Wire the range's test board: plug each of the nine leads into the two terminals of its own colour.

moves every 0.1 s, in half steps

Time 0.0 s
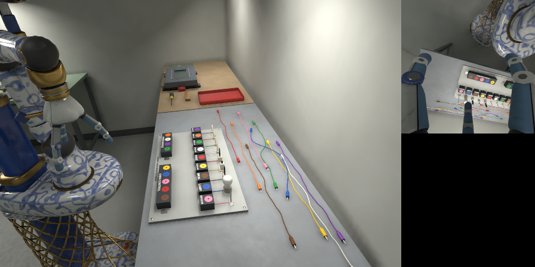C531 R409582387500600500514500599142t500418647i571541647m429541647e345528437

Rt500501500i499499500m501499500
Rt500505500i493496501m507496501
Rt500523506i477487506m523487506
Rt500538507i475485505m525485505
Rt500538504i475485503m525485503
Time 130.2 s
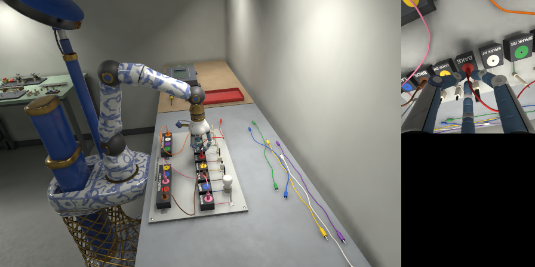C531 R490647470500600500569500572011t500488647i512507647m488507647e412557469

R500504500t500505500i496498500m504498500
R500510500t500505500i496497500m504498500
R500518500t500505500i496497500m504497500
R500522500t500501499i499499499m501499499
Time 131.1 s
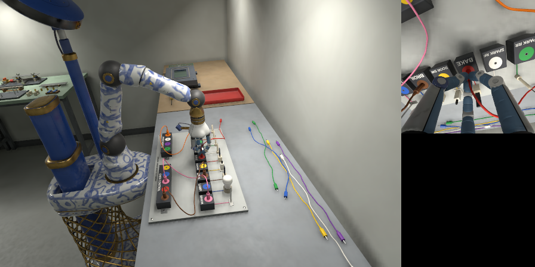C531 R490650470501600500569500572002t500493646i508505646m491505646e414557468

R502506502m508496497
R502500502t500502499i496498498m504498498
R502498500t500493500i504502500m497502500
R500494500t500488500i508506500m492505500
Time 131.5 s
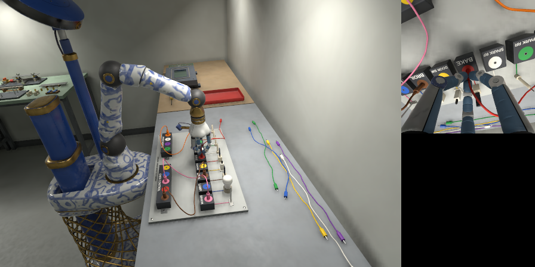C531 R490650470500600500569500572007t500489646i510505646m490505646e414557469

R500478502t500488500i509506500m491506500
R502456506500504502500t500493500m494504500
R510430522502514508500
R518414540506526516500
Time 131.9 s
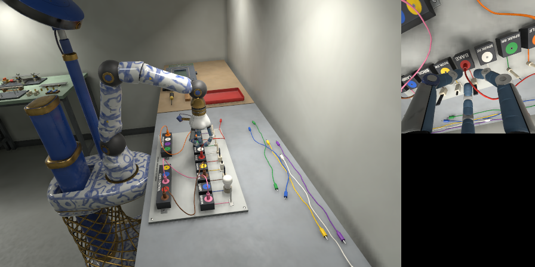C531 R491639473497600501574502568025t500479647i518510646m482510646e413557469

R530416566508542524500
R540428590510554530500
R546450608512562536500
R548470616514568540500
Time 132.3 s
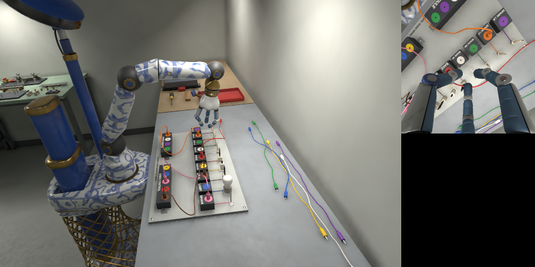C531 R498625492477596513592517535026t500479647i518511646m482510646e429563469

R548488616514572540500i499500500
R546498614514572540500
R544506610516572540500
R542514610516572540500
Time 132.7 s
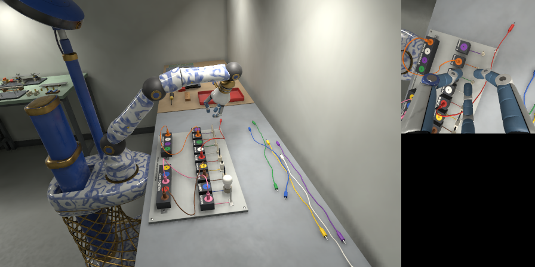C531 R507625516463585537590543490025t500479647i518511646m482510646e449577474

R540522608516572540500
R538530608516574540500
R538542608516574540500
R534554606516574540500
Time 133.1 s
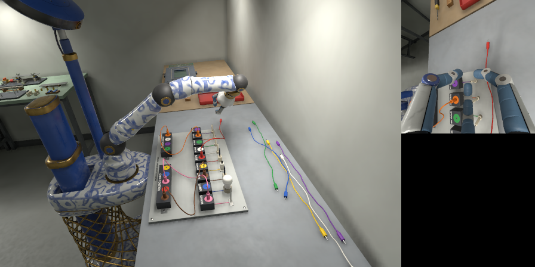C531 R513630536465572560564565459025t500479647i517511646m482510646e456585478

R530570602514570538500
R524584590514566534500
R516594572512558528500
R508592554508548524500
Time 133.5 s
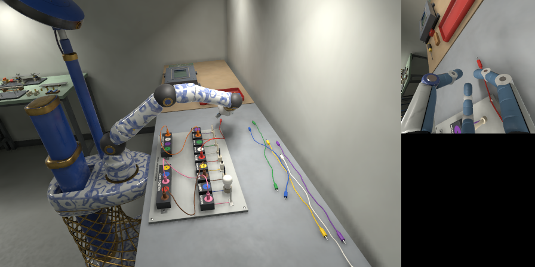C531 R519646556480558579523581446025t500479647i517511646m482510646e457587480

R502578534504532516500
R500560520502518508500
R498534510
R500512504500504500500
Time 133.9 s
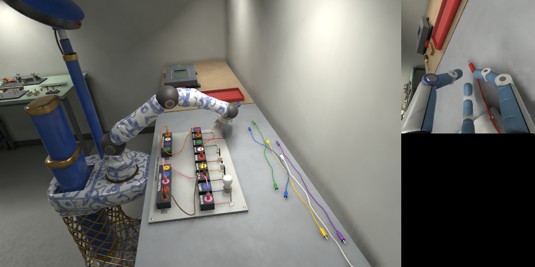C531 R519658562488555583508584446025t500479647i517511646m482510646e459589480

hold
hold
R496500518
R494500536502498500500
